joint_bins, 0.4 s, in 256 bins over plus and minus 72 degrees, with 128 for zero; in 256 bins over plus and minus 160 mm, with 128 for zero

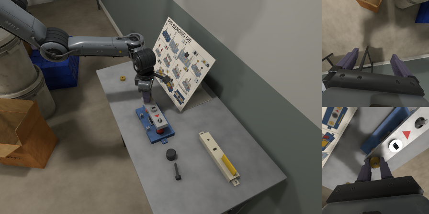R joints 28 2 21 60 69 -82 131, 491 -433 118, 0 0 -100, -64 -77 0, 27. L joints -50 10 -7 134 -4 -84 -13, 151 221 153, 0 0 -100, 48 88 0, 94. Torso joints 668. Base. Camera 215 -1030 818, 32 56 -76, 86 -51 -1

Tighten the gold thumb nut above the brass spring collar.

141 120 153 121 142 152 180 52 128 128 128 128 128 128 128 255 128 128 128 128
